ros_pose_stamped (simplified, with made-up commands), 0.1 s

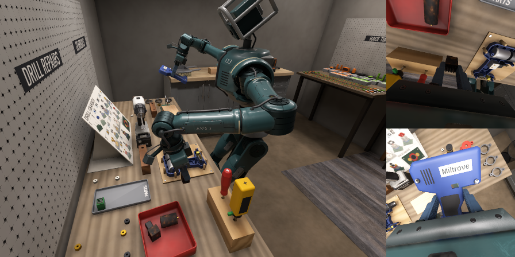R 405 -223 300, 41 0 -91, 0 -100 0, 57. L 309 503 140, -28 -10 -95, 30 -95 2, 27. Base. Camera 300 984 592, -2 -87 -50, -100 1 3
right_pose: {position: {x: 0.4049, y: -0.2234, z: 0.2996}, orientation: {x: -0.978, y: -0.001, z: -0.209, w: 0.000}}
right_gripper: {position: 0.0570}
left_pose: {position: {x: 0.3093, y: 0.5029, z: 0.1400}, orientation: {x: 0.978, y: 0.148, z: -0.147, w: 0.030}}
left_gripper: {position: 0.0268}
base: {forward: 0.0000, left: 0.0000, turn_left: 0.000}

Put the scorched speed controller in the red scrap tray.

right_pose: {position: {x: 0.4049, y: -0.2233, z: 0.2999}, orientation: {x: -0.978, y: -0.001, z: -0.209, w: 0.000}}
right_gripper: {position: 0.0471}
left_pose: {position: {x: 0.3152, y: 0.5553, z: 0.1360}, orientation: {x: 0.978, y: 0.147, z: -0.146, w: 0.027}}
left_gripper: {position: 0.0003}
base: {forward: -0.0001, left: 0.0001, turn_left: 0.000}
